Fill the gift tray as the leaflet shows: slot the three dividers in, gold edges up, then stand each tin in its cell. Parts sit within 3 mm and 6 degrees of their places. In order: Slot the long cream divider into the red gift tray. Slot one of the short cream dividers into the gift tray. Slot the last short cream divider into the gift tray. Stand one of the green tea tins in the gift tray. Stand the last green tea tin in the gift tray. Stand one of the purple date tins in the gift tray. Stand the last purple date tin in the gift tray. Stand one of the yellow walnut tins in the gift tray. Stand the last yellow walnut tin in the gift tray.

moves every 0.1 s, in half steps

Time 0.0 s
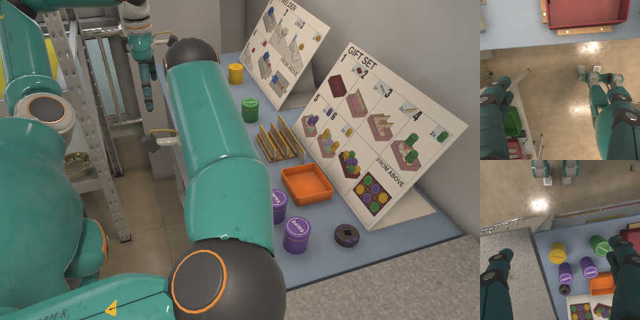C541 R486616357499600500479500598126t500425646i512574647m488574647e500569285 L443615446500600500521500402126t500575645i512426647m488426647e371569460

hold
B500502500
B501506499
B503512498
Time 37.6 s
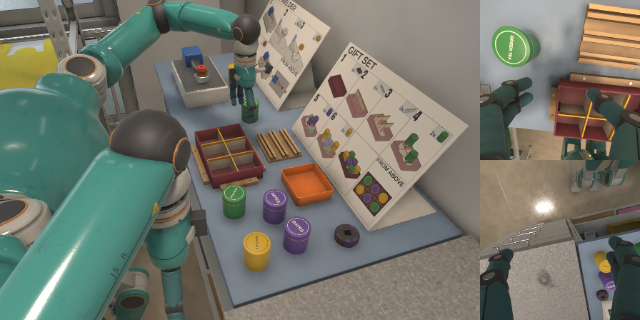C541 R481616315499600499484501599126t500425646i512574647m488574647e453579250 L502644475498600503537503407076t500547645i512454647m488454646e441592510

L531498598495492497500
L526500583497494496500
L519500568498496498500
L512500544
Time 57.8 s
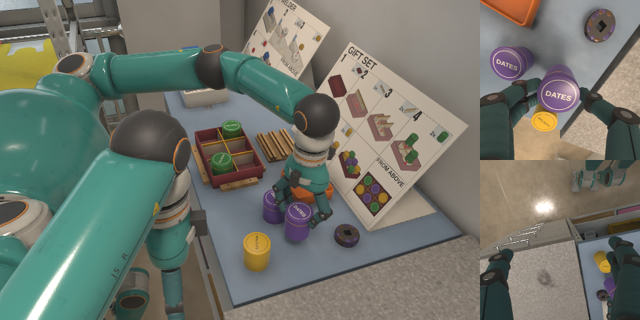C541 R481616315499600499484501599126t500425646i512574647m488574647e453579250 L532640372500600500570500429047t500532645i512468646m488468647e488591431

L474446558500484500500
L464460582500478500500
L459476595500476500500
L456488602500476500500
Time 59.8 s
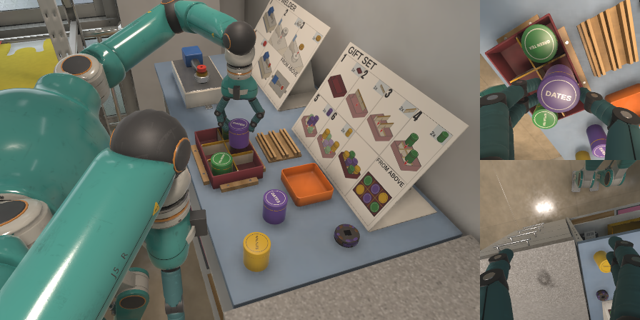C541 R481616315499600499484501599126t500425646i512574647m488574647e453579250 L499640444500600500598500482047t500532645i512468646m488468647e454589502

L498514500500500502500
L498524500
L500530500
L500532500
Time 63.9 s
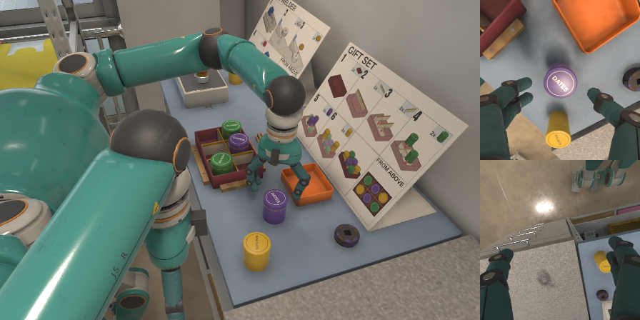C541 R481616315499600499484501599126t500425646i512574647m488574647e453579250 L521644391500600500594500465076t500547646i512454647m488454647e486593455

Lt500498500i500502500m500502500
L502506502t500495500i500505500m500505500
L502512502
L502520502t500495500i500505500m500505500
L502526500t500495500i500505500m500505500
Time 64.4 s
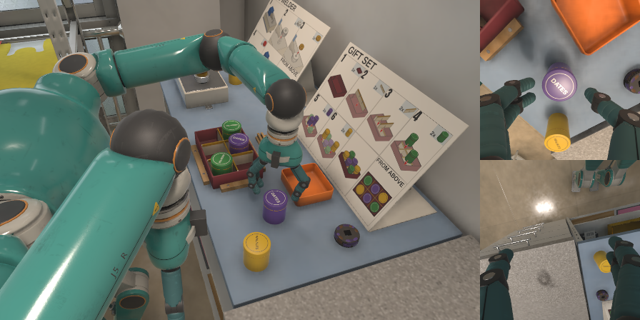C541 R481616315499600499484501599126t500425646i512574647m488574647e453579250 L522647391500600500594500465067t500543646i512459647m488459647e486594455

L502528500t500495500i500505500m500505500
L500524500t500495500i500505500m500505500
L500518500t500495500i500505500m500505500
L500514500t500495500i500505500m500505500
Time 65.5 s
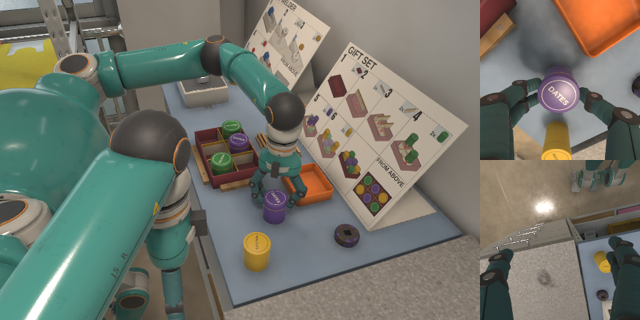C541 R481616315499600499484501599126t500425646i512574647m488574647e453579250 L522653391500600500594500465047t500532645i512468646m488468647e486597456

L500494500t500476492i500519495m500519495
L500482500t500477493
L500460500
L500438500
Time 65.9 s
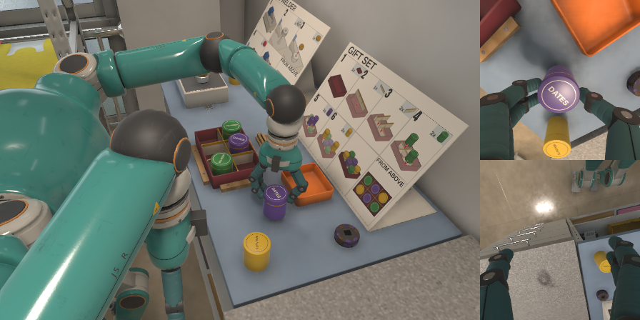C541 R481616315499600499484501599126t500425646i512574647m488574647e453579250 L522647391500600500594500465047t500532645i512468646m488468646e486595456

L493428507
L485430519
L469438540500502500500
L452446560500504500500e470468569
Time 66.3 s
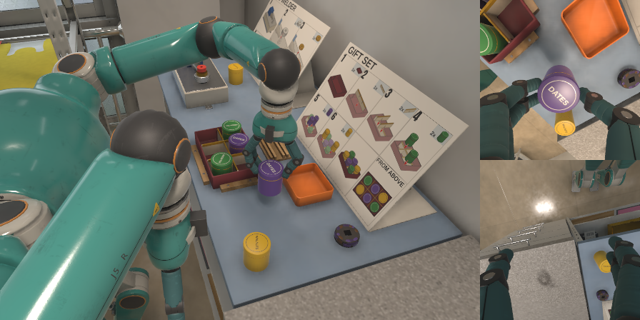C541 R481616315499600499484500599126t500425646i512574647m488574647e453579250 L518634396500600500593500464047t500532645i512468646m488468646e484588460

L441460576498504500500e462474582
L434472584500504500500
L433484586500504502500
L431488588500504502500
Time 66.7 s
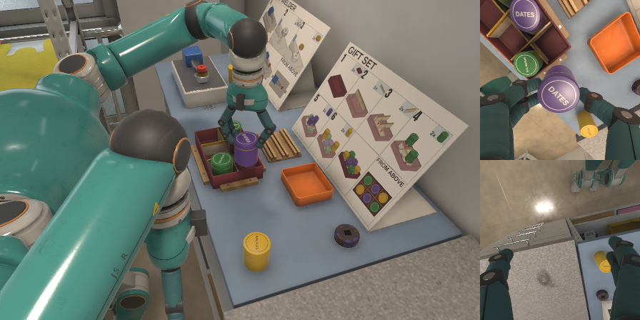C541 R481616315499600499484500599126t500425646i512574647m488574647e453579250 L503627415501600499592499461047t500532645i512468646m488468646e474584479

L431496588500504502500
L431502586500504502500
L438516581500504502500
L444530571500504502500
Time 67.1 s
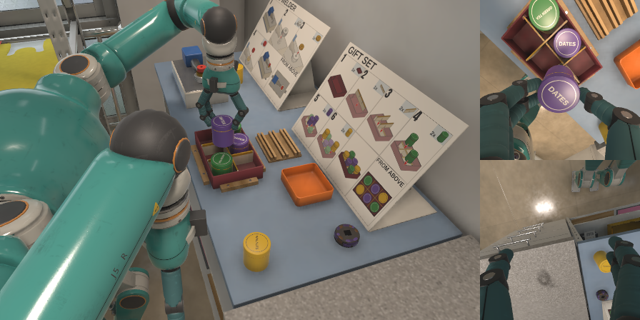C541 R481616315499600499484500599126t500425646i512574647m488574647e453579250 L488629433501600499591499458047t500532645i512468646m488468646e458585497

L461542550500504502500e442510548
L475550531
L489544516
L497530507500500500500
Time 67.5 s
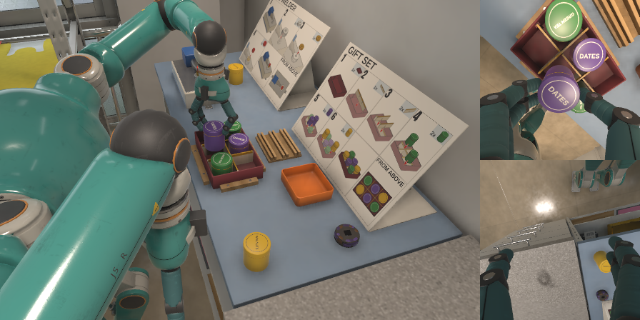C541 R481616315499600499484500599126t500425646i512574647m488574647e453579250 L483638439500600500590500457047t500532645i512468646m488468646e449588505

L500514500
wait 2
L500500500
hold
L500504500
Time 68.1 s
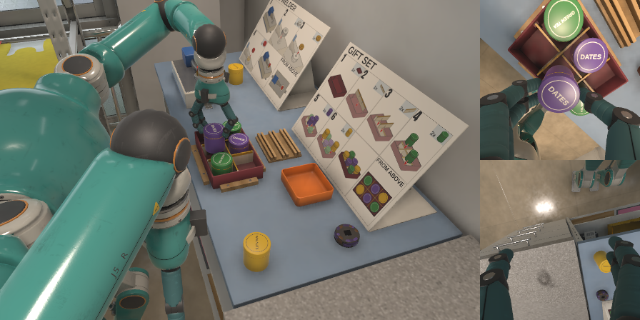C541 R481616315499600499484501599126t500425646i512574647m488574647e453579250 L483640439500600499590499457047t500532645i512468646m488468646e449588505

L502510500502500502500
L502520500
L502528500
L500532500
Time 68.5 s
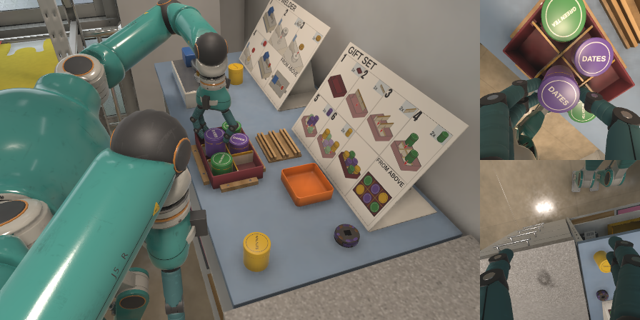C541 R481616315499600499484501599126t500425646i512574647m488574647e453579250 L483645439500600501590501457047t500532645i512468646m488468646e450590505

L500532500
L500528500
L500524500
L500518500
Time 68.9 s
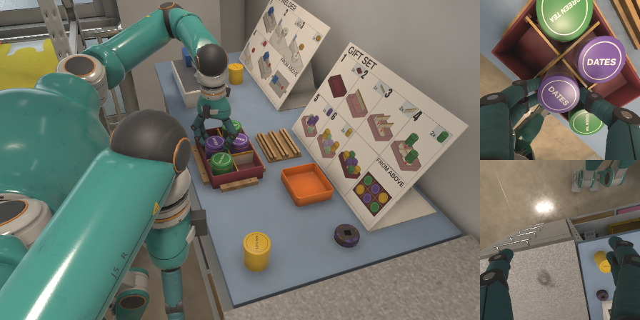C541 R481616315499600499484501599126t500425646i512574647m488574647e453579250 L483651439500600500590501457047t500532645i512468646m488468646e450593505

L500512500
L500506500
hold
L500502500
hold
Lt500479494i500517496m500517496
Lt500490498i500508499m500508499
Lt500501500i500499500m500499500
L500500500t500502500i500498500m500498500
Lt500503500i500497500m500497500
Lt500503500i500496500m500496500
Lt500510500i500491500m500491500
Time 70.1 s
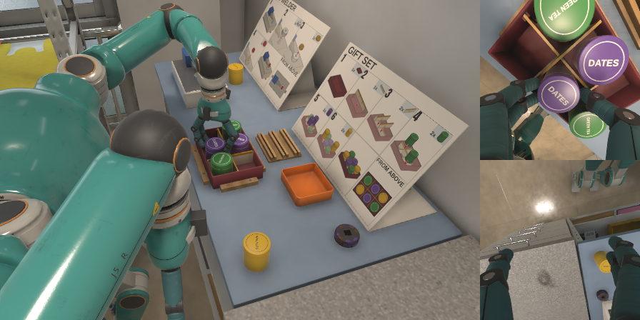C541 R481616315499600499484501599126t500425646i512574647m488574647e453579250 L483652439500600500590501457054t500535645i512465646m488465647e451594505

Lt500512500i500489500m500489500
hold
hold
L500490500
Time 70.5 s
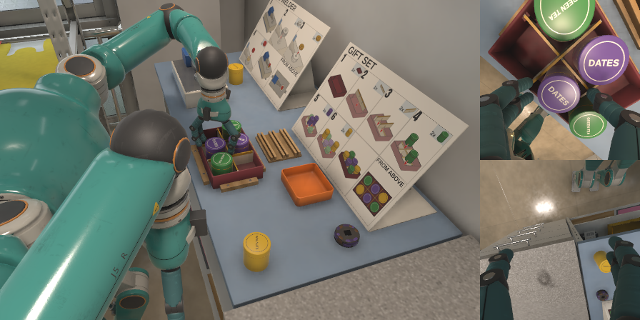C541 R481616315499600499484501599126t500425646i512574647m488574647e453579250 L483652439500600500590501457075t500546645i512455646m488455647e451594505

L500478500
L501458506
L505444513500502500500
L510442533500504500500
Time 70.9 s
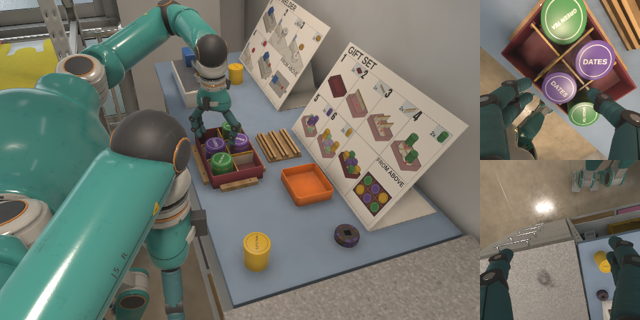C541 R481616315499600499484501599126t500425646i512574647m488574647e453579250 L484644441500600500590500457076t500547645i512454646m488454647e449591505

L518454552500506502500e464476515
L525470577500506502500
L530486594500508500500
L529496602500510500500
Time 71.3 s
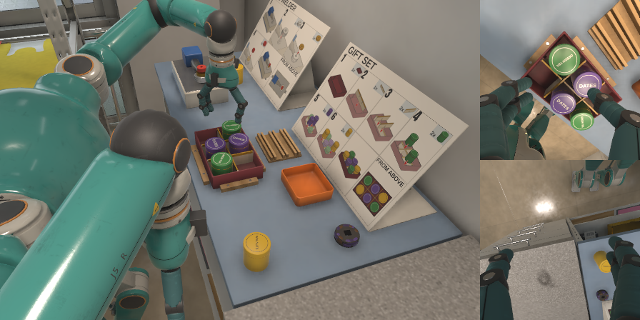C541 R481616315499600499484500599126t500425646i512574647m488574647e453579250 L488637453499600500588501453076t500547645i512454646m488454647e439588510

L528500605500510500500
L524502605502510500500
L521500604502510500500
L519500604500510500500
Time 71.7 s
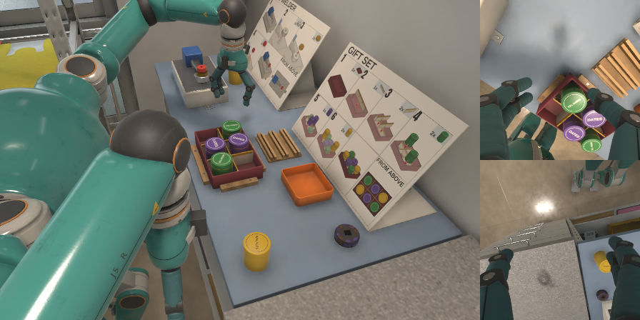C541 R481616315499600499484500599126t500425646i512574647m488574647e453579250 L494637479499600500584501445076t500547645i512454646m488454647e430588513

L518502607500510498500
L514502609502508498500
L512500608502510500500
L508500606502510500500
